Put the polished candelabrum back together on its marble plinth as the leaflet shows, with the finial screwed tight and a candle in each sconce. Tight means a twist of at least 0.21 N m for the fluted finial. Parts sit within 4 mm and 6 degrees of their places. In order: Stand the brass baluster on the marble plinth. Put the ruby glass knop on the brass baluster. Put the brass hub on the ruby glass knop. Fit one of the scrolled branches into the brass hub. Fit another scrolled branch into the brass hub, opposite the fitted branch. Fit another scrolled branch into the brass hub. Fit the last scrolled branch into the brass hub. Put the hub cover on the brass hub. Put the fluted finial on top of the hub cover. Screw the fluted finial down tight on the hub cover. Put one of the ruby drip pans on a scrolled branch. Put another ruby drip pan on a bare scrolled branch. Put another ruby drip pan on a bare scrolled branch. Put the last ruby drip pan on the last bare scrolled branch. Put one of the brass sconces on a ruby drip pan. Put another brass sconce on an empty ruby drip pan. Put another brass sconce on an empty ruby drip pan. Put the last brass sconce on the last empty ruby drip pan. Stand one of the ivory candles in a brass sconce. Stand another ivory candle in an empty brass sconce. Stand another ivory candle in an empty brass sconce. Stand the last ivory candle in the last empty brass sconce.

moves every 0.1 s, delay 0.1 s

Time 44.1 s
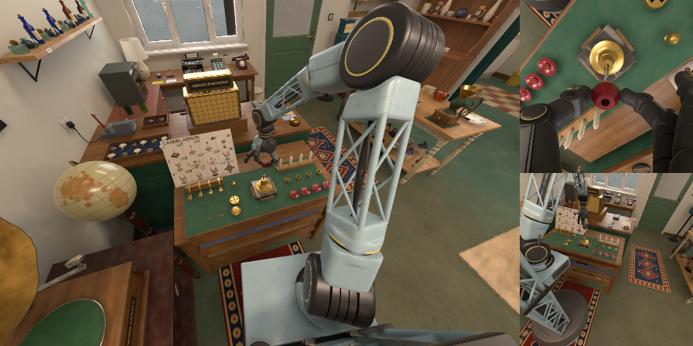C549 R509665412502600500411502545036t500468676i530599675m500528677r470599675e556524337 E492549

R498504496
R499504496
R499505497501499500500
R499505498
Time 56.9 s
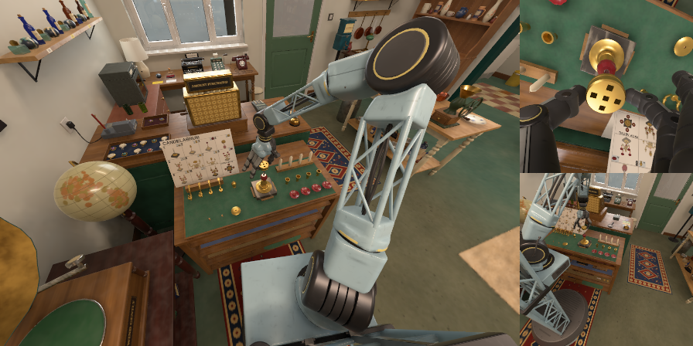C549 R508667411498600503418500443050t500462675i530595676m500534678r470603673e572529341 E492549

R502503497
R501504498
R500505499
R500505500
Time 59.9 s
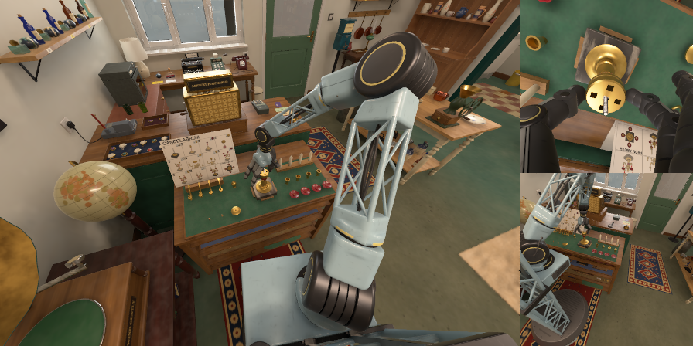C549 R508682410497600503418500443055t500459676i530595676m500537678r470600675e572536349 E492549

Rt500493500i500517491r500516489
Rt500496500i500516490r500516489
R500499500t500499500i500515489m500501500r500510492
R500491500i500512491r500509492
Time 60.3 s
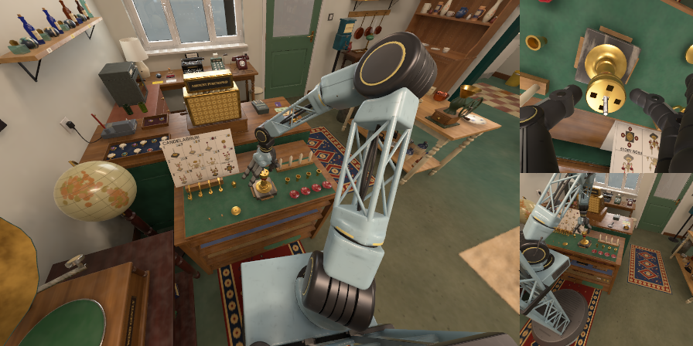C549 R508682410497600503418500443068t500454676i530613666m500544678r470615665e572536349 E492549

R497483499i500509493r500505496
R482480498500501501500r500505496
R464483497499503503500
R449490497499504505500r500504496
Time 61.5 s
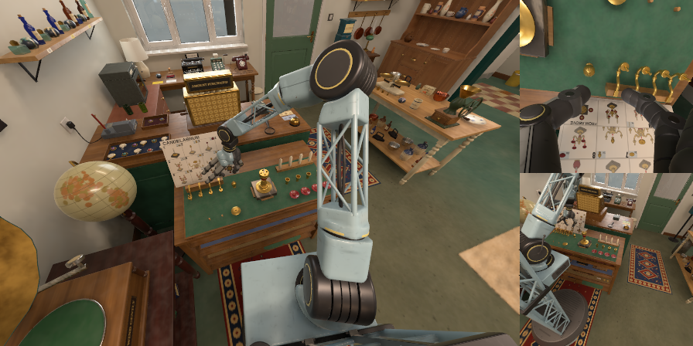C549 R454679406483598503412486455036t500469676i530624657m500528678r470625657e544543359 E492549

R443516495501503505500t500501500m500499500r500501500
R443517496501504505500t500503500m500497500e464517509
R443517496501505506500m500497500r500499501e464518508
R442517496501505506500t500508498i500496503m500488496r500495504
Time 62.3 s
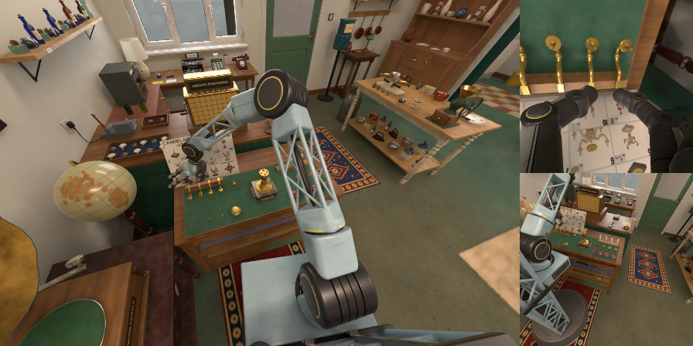C549 R405692402468595508410473467021t500476675i530624657m500520677r470621661e510558365 E492549

R483518499m500503501
R495512501501501502500r500505496
Rr500503497
hold
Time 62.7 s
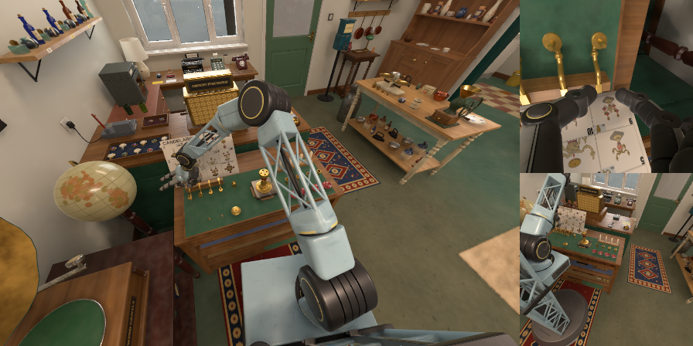C549 R397698402465593510410469470025t500475676i530624657m500523678r470624658e505561364 E492549

hold
hold
hold
R500507499
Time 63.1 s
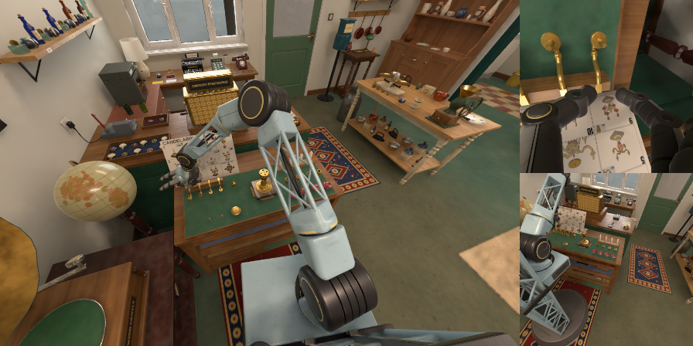C549 R398698402465593510410469470025t500475676i530624657m500523678r470625657e505561364 E492549

R500513499
R500520500
R500523500
R500522500
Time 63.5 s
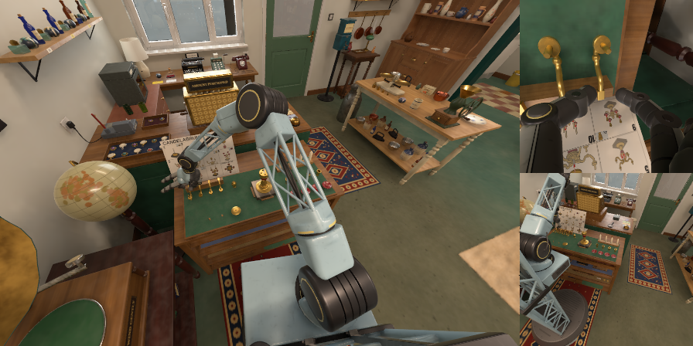C549 R397705402465593510410469470025t500475676i530624657m500523678r470625657e503565366 E492549

R500517500
R500509500
hold
hold
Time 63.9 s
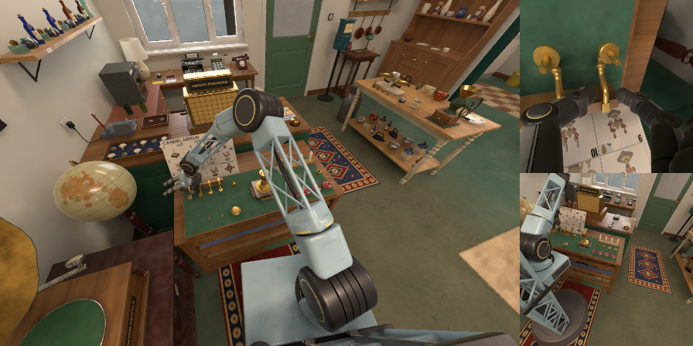C549 R397710402465593510410469470025t500475676i530624657m500523678r470625657e501567366 E492549

Rt500502500m500499500
Rt500505500m500496500
Rt500505500
Rt500505500m500496500
Rt500505500m500496500
Rt500505500m500496500
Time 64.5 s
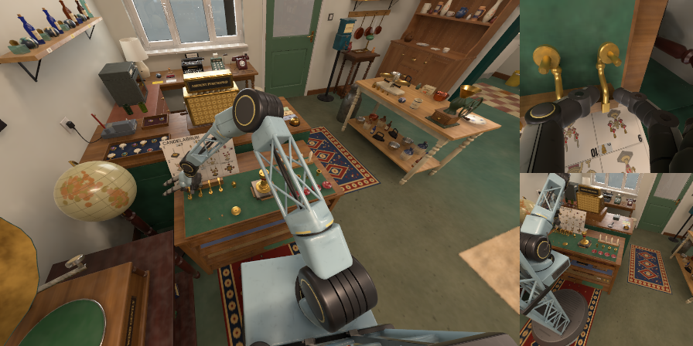C549 R397710402465593510410469470016t500480676i530624657m500519678r470625657e501567366 E492549

Rt500505500m500496500
Rt500505500m500496500
Rt500500499m500496500
Rt500499500m500496500
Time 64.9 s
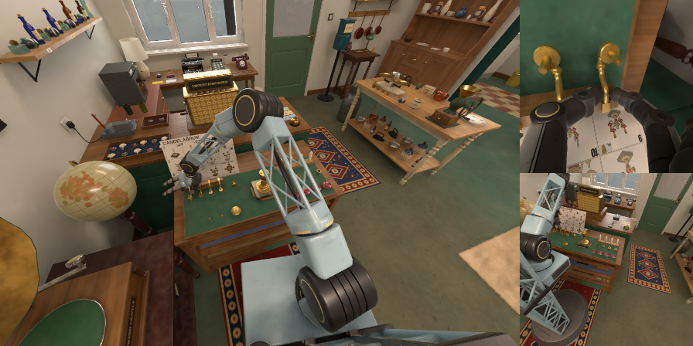C549 R397710402465593510410469470007t500484676i530624657m500514678r470625657e501567366 E492549

Rt500505498i500500501m500494498r500499501
Rt500515494i500497503m500482491r500494505
Rt500523490i500493506m500471484r500493506
Rt500524489i500493506m500468482r500492506
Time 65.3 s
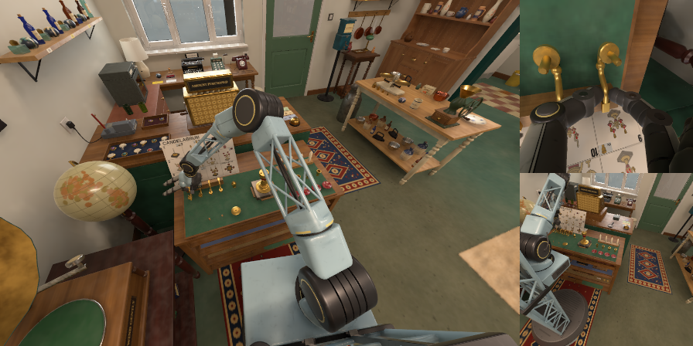C549 R397710402465593510410469470003t500485675i530623658m500512677r470622659e501567366 E492549

Rt500523489i500492506m500468482r500492506
R500497499i500492506r500492506
R500493499i500492506r500492505
R501487499i500492505r500492505
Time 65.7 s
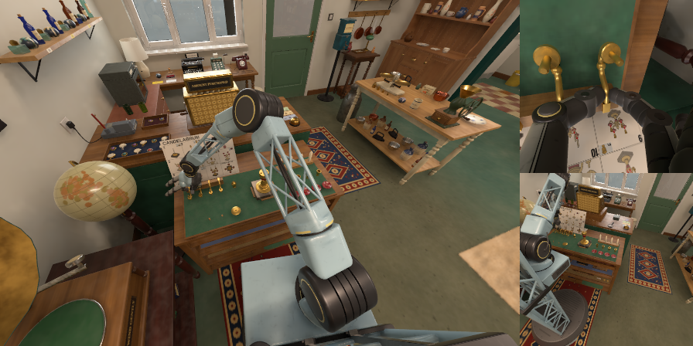C549 R397709402465593510410469470002t500487675i530613666m500512677r470612667e501566366 E492549

R501483499i500492505r500492505
R501480499i500492505r500492505
R500482499i500492505r500492505
R501487499i500493504r500493504
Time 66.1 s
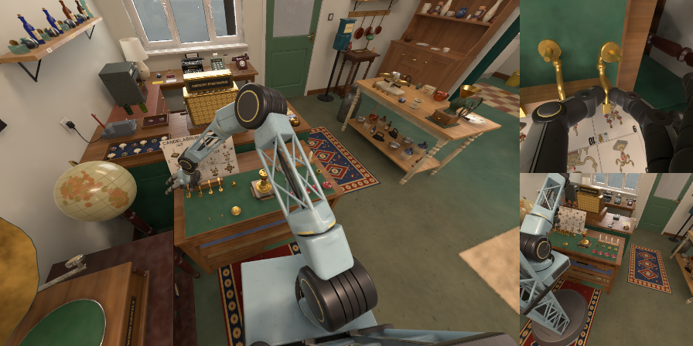C549 R398702401465593510410469470002t500487675i530604672m500512677r470602673e504561364 E492549

R501491500
R500495500
hold
hold
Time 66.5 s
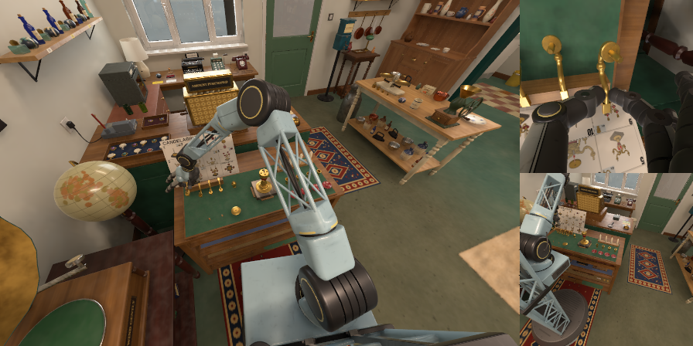C549 R398698401465593510410469470002t500487675i530598675m500512677r470597676e505560364 E492549

hold
R505495501500498500500
R511488502500496500500
R521478503499493500500
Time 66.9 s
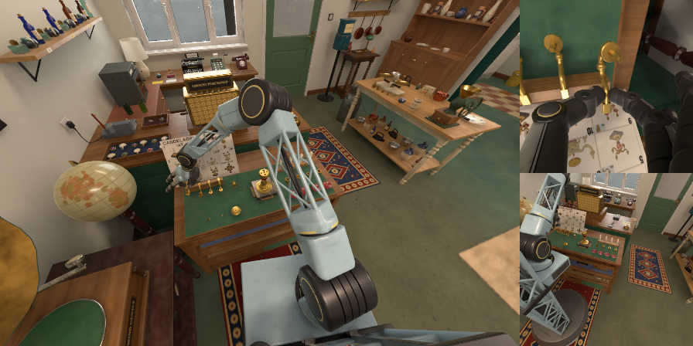C549 R400696402465593509411469468002t500487675i530598675m500512677r470597676e508559364 E492549

R528469503499490500500e548490510
R534462505499488500500
R538458506499486500500
R539458505498485499500
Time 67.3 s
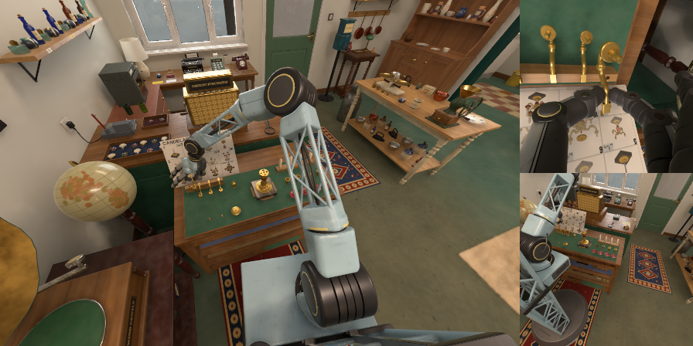C549 R413681403464593503417469453002t500487675i530598675m500512677r470597676e529554367 E492549

R540459506498486499500
R542461507498485499500
R545465507498484499500
R549471508498484499500
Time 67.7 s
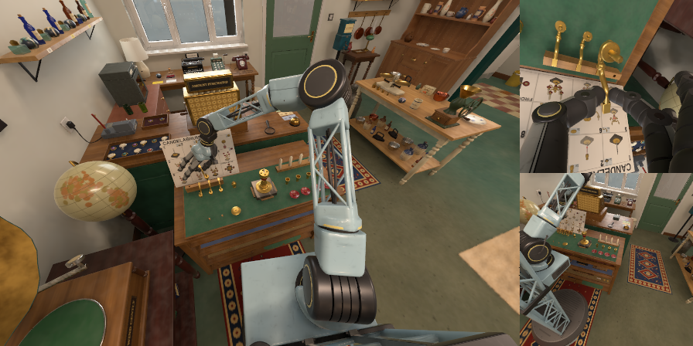C549 R431664406465594494429470437002t500487675i530598675m500512677r470597676e551552367 E492549

R552476508498483499500e549506499
R554482508498483499500e547509500
R556488510498483499500
R556494510498483499500
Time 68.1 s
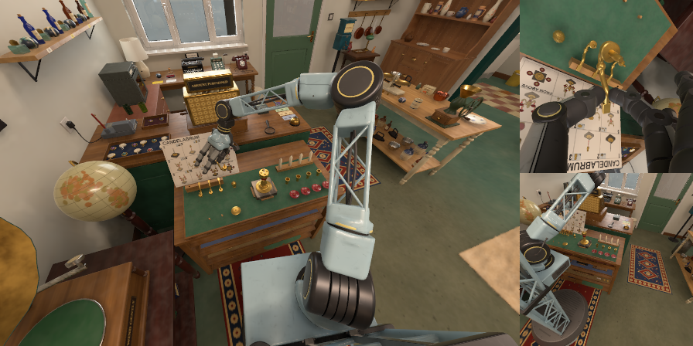C549 R453655409469594485446469421002t500487675i530598675m500512677r470597676e571554367 E492549

R556498510498483498500
R557500510498483498500
R557502510499483498500
R558504510499482498500e531513497
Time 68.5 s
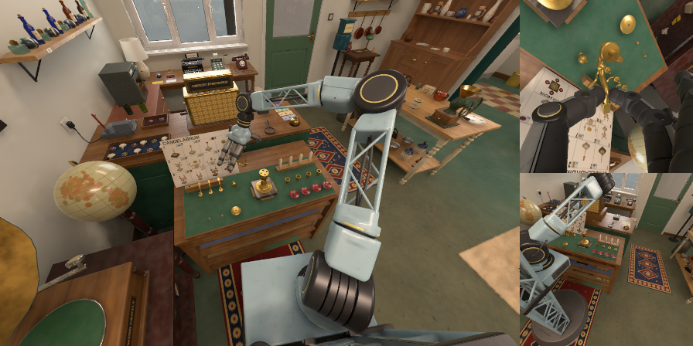C549 R478655413475594477467469411002t500487675i530598675m500512677r470597676e586559365 E492549

R557505508499481498500e529515498
R556508508499480498500
R556511506499478498500
R554516505499476497500
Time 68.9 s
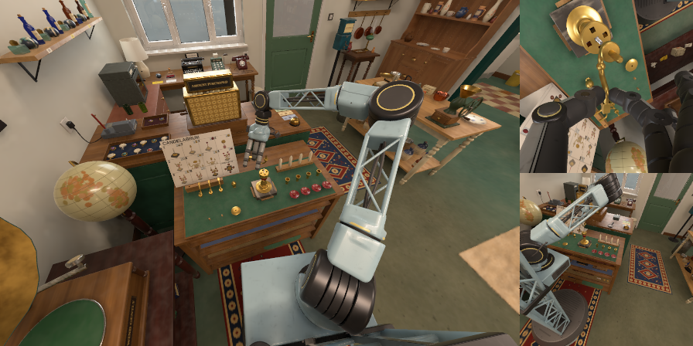C549 R502657416484594470494469405002t500487675i530598675m500512677r470597676e598565364 E492549

R552521503500474497500
R545525501500476497500
R537525500500479497500e512515502
R524523501500486498500
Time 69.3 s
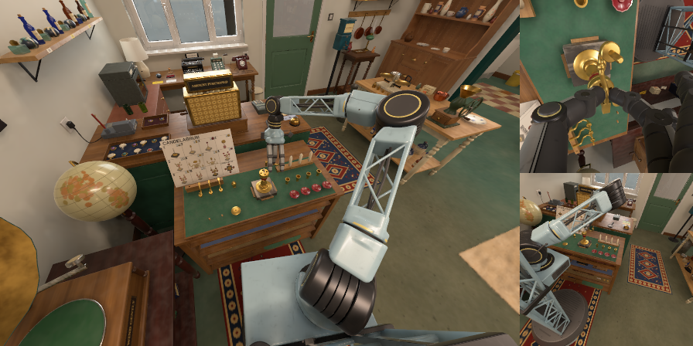C549 R521666417497594467526469408002t500487675i530598675m500512677r470597676e605572365 E492549

R512519501500493499500
R504511500
R501504499
R500501499500500499500
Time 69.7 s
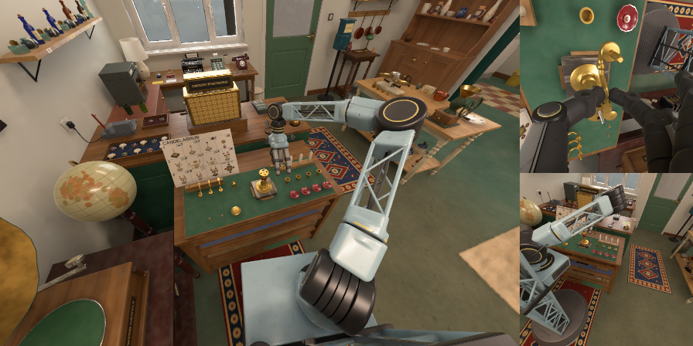C549 R524671417500594467531469410002t500487675i530598675m500512677r470597676e606575365 E492549

hold
hold
R498500500501500499500
R496500499
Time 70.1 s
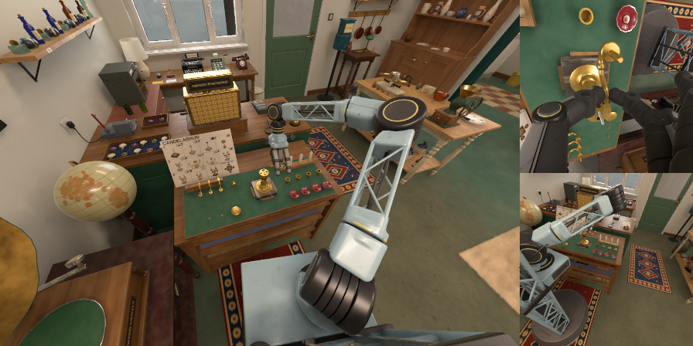C549 R524671417501595467531469410002t500487675i530598675m500512677r470597676e606574365 E492549

R494500498500500499500
R494501498500500498500
R494501498
R494500498501500499500
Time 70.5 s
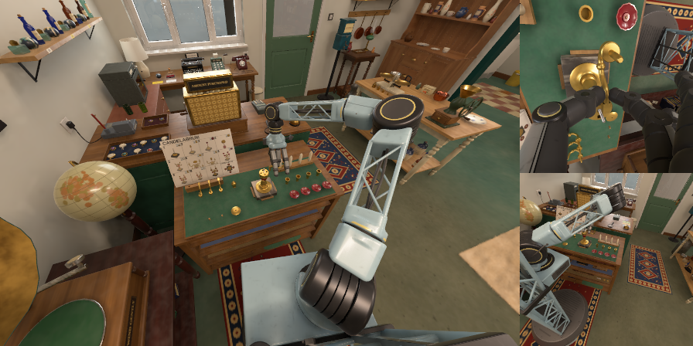C549 R522671416503595468530468410002t500487675i530598675m500512677r470597676e603573366 E492549

R495500498501500499500
R495501498
R495502498500500499500
R496502499
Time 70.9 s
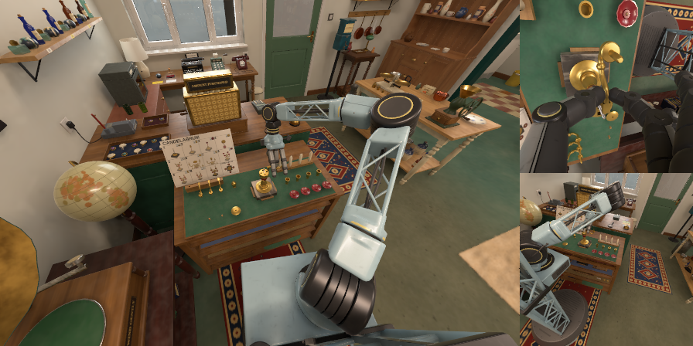C549 R520671415504595468530469410002t500487675i530598675m500512677r470597676e602573367 E492549

R497504499
R498505499
R499506499i500498500m500467481
R499506500
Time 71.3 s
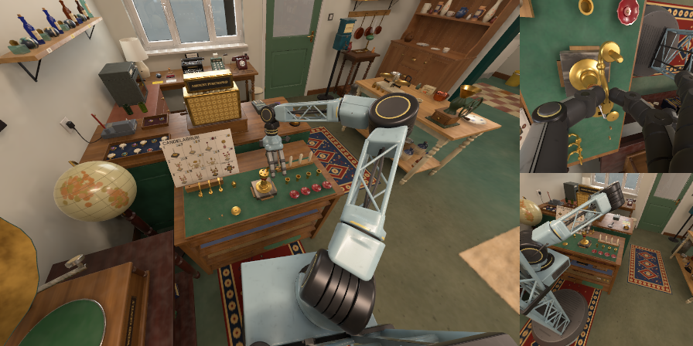C549 R519673415504595468530469410002t500487675i530597675m500512677r470597676e601573367 E492549

R499504500t500521489i500498501
hold
hold
hold
hold
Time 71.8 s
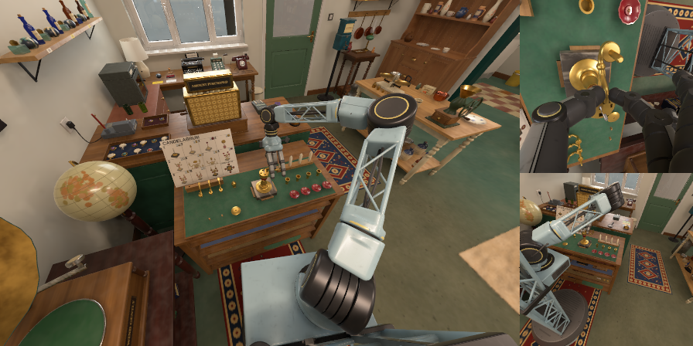C549 R518674415504595468530469410002t500487675i530596676m500512677r470597676e601574368 E492549

R500502500500500499500
R500504500
R499505500
R500505499
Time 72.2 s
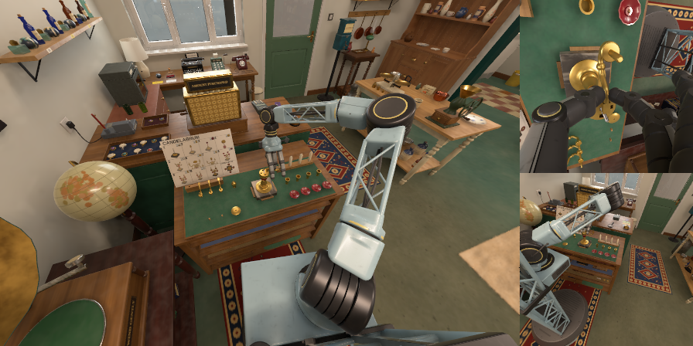C549 R518675415505595468529468410002t500487675i530595676m500512677r470597676e600574368 E492549

R500506499
R500506500
R500506500
R500506500
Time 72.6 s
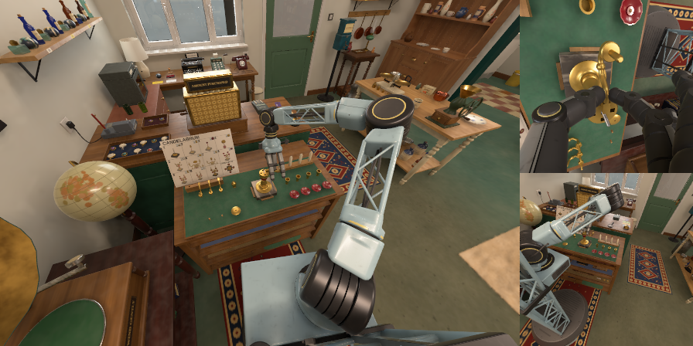C549 R518677415505595468529468410002t500487675i530595676m500512677r470597676e600575369 E492549

hold
R500502500
R500501500
hold
hold
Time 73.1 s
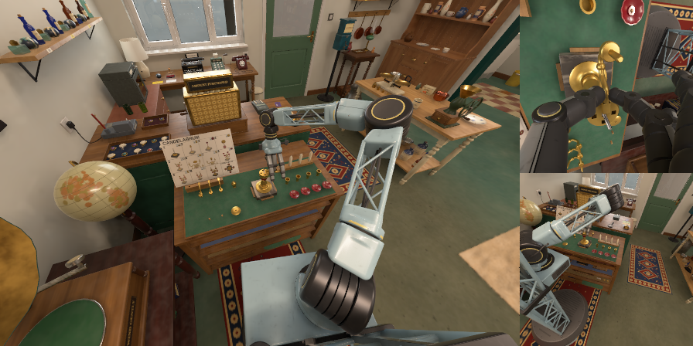C549 R518678415505595468529468410002t500487675i530595676m500512677r470597676e600575369 E492549

Rt500511495m500482492
Rt500499500m500499500
R500500500m500501500
hold
Rt500500499m500500499
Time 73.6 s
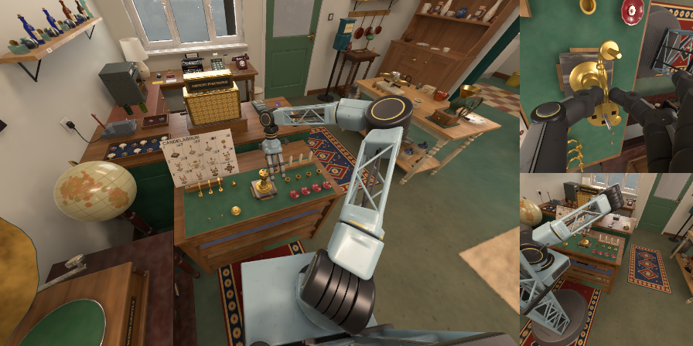C549 R518678415505595468529468410006t500485676i530595676m500514678r470597676e600575369 E492549

Rt500499500m500501500
Rt500495500i500502499m500505500r500502499
Rt500490500i500515491m500509500r500514492
Ri500517490r500521487
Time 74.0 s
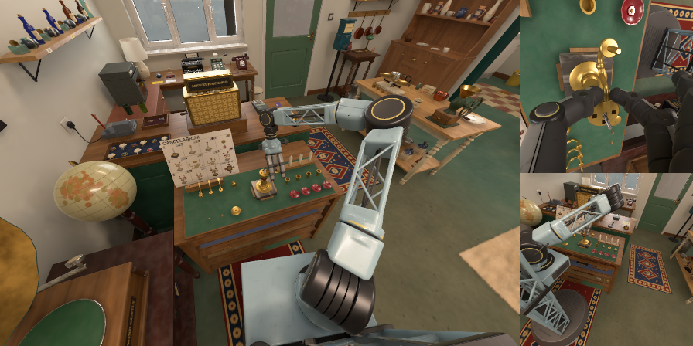C549 R518678415505595468529468410011t500482675i530597676m500516678r470598675e600575369 E492549

Rt500494500i500516490r500520487
R500498500i500514490r500513490
R500490500i500512491m500501501r500508493
R495483499500502500500i500509493e499491496
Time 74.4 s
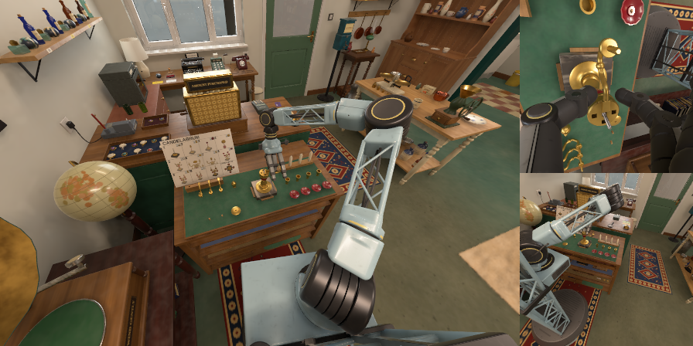C549 R518677415505595468529468410025t500475675i530617663m500523678r470619662e600574368 E492549

R480480498500508501500i500505496e493490498
R463483497500516501500r500505496e486491502
R450491496500522502500i500501499
R444500496500524503500r500504496
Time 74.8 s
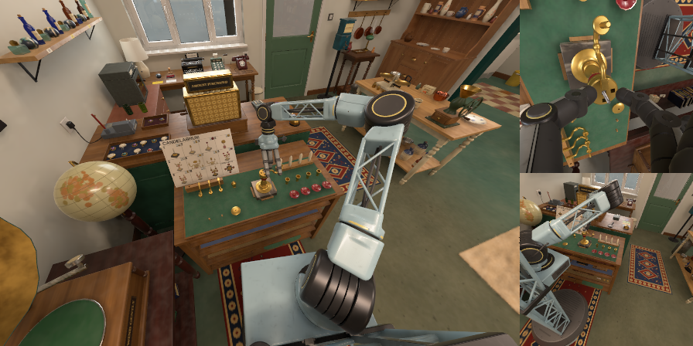C549 R507669414499595468514469406026t500475675i530624657m500523678r470622660e595571369 E492549

R443506496500525503500
R442509495500525503500
R442511494500525503500e477497507
R444515495501525503500e477497506
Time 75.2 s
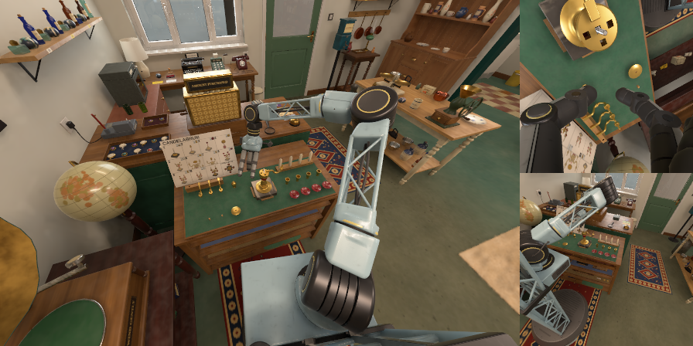C549 R483671412485595471481469407026t500475675i530625657m500523678r470624657e583570373 E492549

R444518495502525503500e474495505
R444519494502525503500
R444519494502525504500
R444520495502525503500
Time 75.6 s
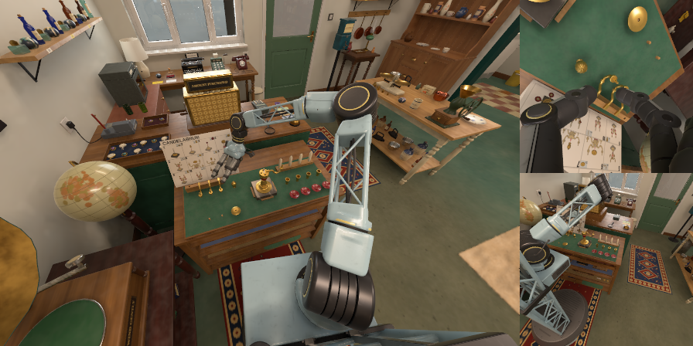C549 R458678410473594480449469420026t500475675i530625657m500523678r470625657e569568376 E492549

R444519495503524503500
R445519494503524503500
R450518494503522502500
R454517495503520502500e447486490
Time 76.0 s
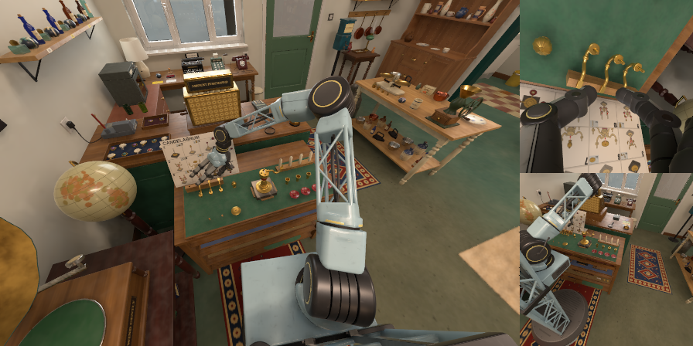C549 R435686409466594494425469442026t500475675i530625657m500523678r470625657e547563375 E492549

R455517496503519502500e451492491
R457519496503519501500e454500495
R464520496503516501500e458502495
R476520497502510501500e466499493
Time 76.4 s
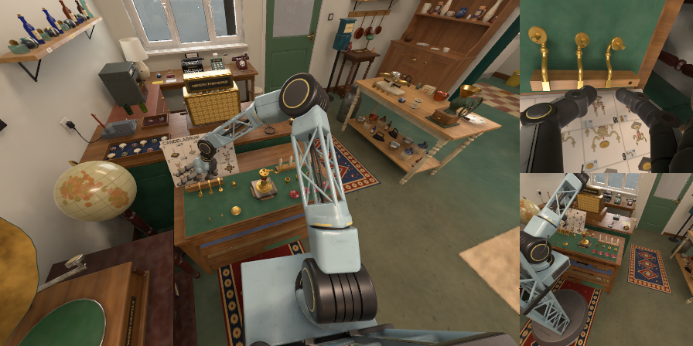C549 R416693407465593506412469464026t500475675i530625657m500523678r470625657e528563373 E492549

R489515499502505501500
hold
R500503500
hold
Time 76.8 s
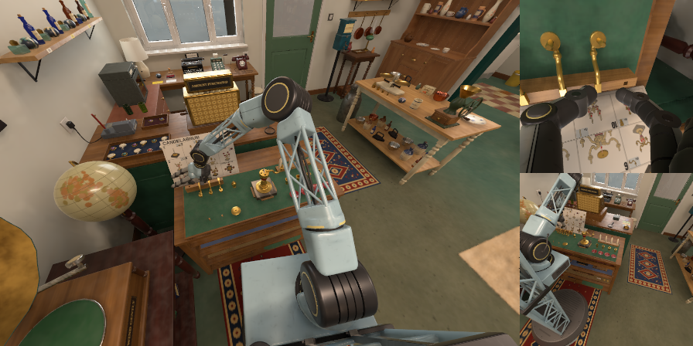C549 R412698407465593510410469470026t500475675i530625657m500523678r470625657e522562371 E492549

hold
R501507499
R501513499
R500521500
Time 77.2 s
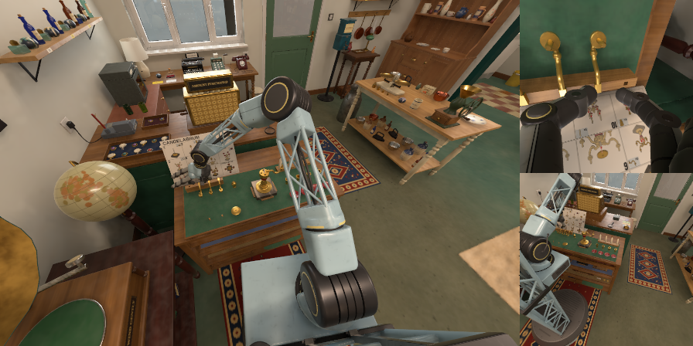C549 R412700407464593510410469470026t500475675i530625657m500523678r470625657e520563372 E492549

R500524500
R500522499
R500516499
R500509500
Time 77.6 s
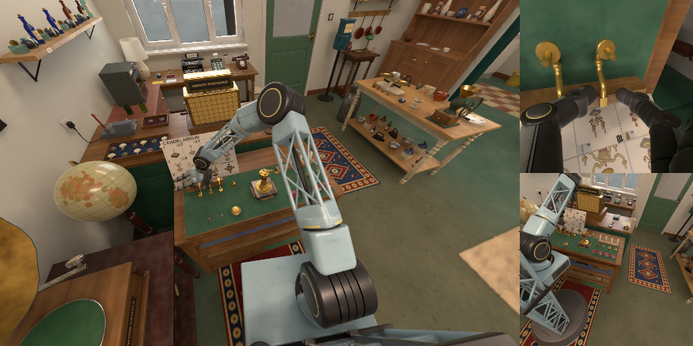C549 R412709406464593510410469470026t500475675i530625657m500523678r470625657e517568373 E492549

hold
hold
Rt500501501m500497500
Rt500504501m500494500
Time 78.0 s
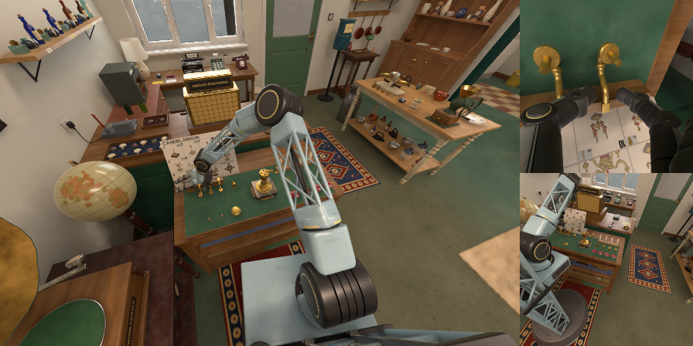C549 R412710407464593510410469470025t500475676i530625657m500523678r470625657e517568373 E492549

Rt500504500
Rt500506500m500494500
Rt500506500m500494500
Rt500505500m500494500
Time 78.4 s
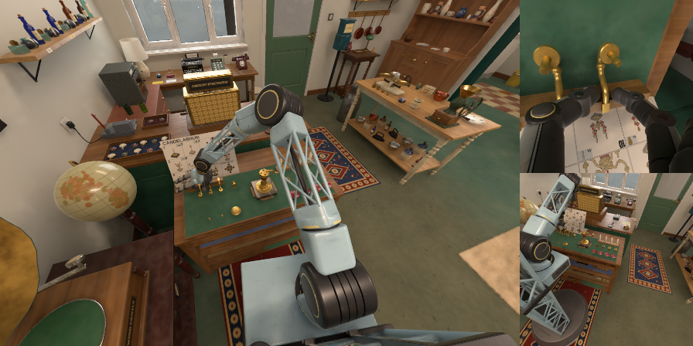C549 R412710406464593510410469470012t500480676i530625657m500516679r470625657e517568373 E492549

Rt500506500m500494500
Rt500506500m500494500
Rt500504498m500493497r500499501
Rt500512494i500495505m500480490r500495505
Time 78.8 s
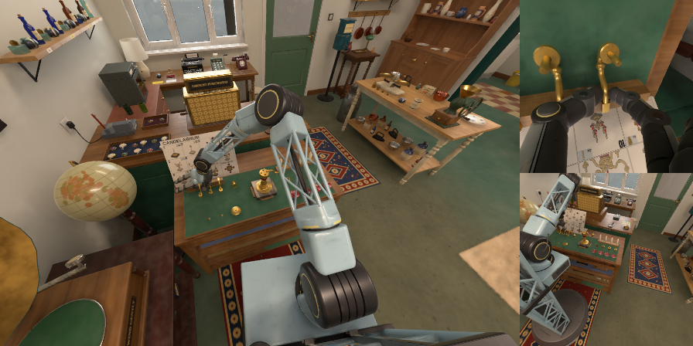C549 R412710406464593510410469470005t500484677i530625657m500512679r470625657e517568373 E492549

Rt500520489i500493506m500468481r500493506
Rt500523488i500493506m500465479r500493506
Ri500492506r500492506
R501497499i500492506r500492506
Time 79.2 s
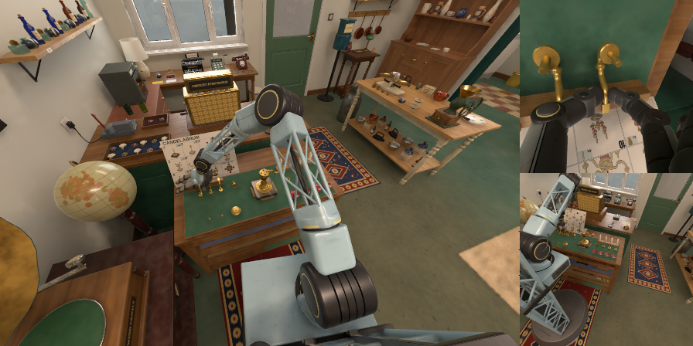C549 R412710406464593510410469470002t500485675i530617664m500511678r470617664e517568373 E492549

R501493499i500492506r500492506
R501487499i500492505r500492505
R501483499i500492505r500492505
R501482499
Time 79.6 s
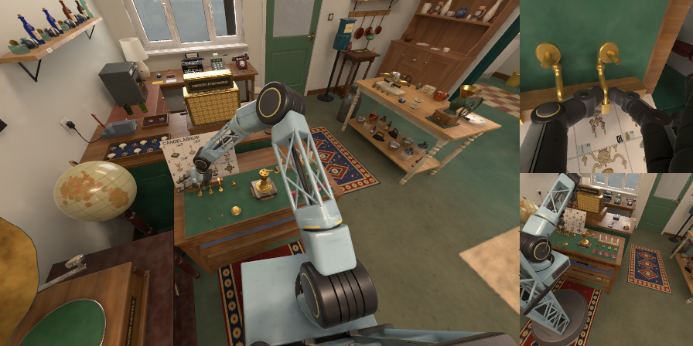C549 R412705406464593510410469470002t500486675i530606671m500511678r470606671e518565372 E492549

R501482499i500494503r500494504
R500486499
R500491499i500496502r500497501
R500496500i500496502r500500499
